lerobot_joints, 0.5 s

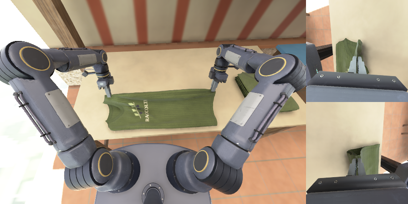R joints 21 47 13 67 -33 85 -93, 501 -365 129, -34 -2 -94, -94 -7 34, 5. L joints 10 40 6 86 -24 75 -76, 454 264 130, -34 -2 -94, 94 6 -34, 4. Torso joints 533. Base. Camera 42 0 731, 52 0 -86, 1 -100 0
{"right_j1.pos": 21.3, "right_j2.pos": 46.9, "right_j3.pos": 13.0, "right_j4.pos": 67.4, "right_j5.pos": -33.0, "right_j6.pos": 85.1, "right_j7.pos": -93.1, "right_grip.pos": 4, "left_j1.pos": 9.5, "left_j2.pos": 39.7, "left_j3.pos": 6.1, "left_j4.pos": 86.3, "left_j5.pos": -23.7, "left_j6.pos": 74.9, "left_j7.pos": -76.4, "left_grip.pos": 4, "t1.pos": 532.9, "forward.pos": 0.0, "left.pos": 0.0, "turn_left.pos": 0.0}

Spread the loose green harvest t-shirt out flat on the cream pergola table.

{"right_j1.pos": 18.5, "right_j2.pos": 59.5, "right_j3.pos": 11.4, "right_j4.pos": 50.8, "right_j5.pos": -34.2, "right_j6.pos": 92.5, "right_j7.pos": -95.7, "right_grip.pos": 4, "left_j1.pos": 9.7, "left_j2.pos": 51.2, "left_j3.pos": 5.3, "left_j4.pos": 72.4, "left_j5.pos": -23.5, "left_j6.pos": 81.4, "left_j7.pos": -78.7, "left_grip.pos": 5, "t1.pos": 532.9, "forward.pos": 0.0, "left.pos": 0.0, "turn_left.pos": 0.0}
